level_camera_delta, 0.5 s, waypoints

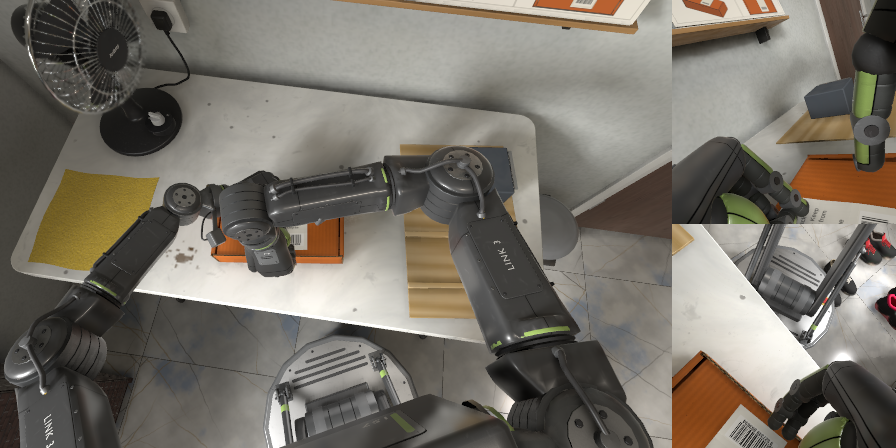R -93 674 214, -1 82 57, 11 57 -82, 15, tips 15 32 125, 24 62 125, 6 62 125, -10 41 65, -22 39 60. L -94 730 309, 53 85 -3, -70 42 -59, 0, tips 16 -46 118, 28 -50 126, 5 -37 119, -10 -41 60, -22 -41 55. Base. Camera 809, 1 94 35, 100 -1 0

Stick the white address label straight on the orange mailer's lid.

R555484501500500500552t500470500i500529500m500529500r500500500l500500500 L499493481499500500500t497505502i499501500m496490508r500500500l501500499 B500500500
